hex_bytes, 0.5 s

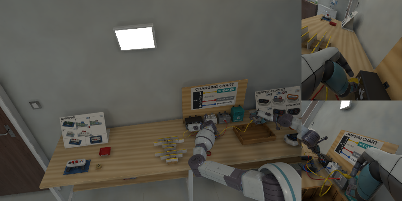R 726 1223 1315, -50 76 41, -55 -65 53, 0, tips 25 45 133, 28 68 136, 9 56 79. L 215 1327 1420, -14 62 78, 98 -3 20, 7, tips 21 -39 153, 24 -78 154, 9 -54 88. Base. Camera 2186, -7 57 82, 99 12 0

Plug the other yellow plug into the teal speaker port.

80B7C57C37F87F5812FFF7E58008018008008008008008008128097B87FF8047FCE658008008007FA8008018018078407FD7FD7FE
